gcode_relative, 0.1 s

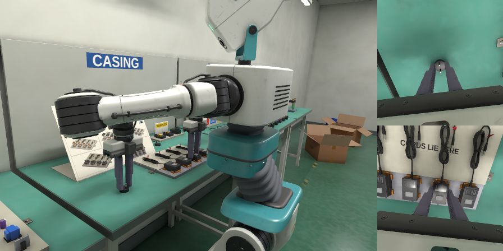R 324 -108 838, 1 0 -100, 0 -100 0, 38. L 349 279 825, 0 0 -100, -4 -100 0, 26. Base. Camera -264 782 1227, 56 -80 -23, -81 -58 5

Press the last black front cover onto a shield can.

T1 G91 G1 X0.4 Y0.1 Z0.2 A0.0 B0.1 C0.0 S51.0
T2 G91 G1 X0.0 Y0.0 Z0.0 A0.0 B0.0 C0.0 S0.0
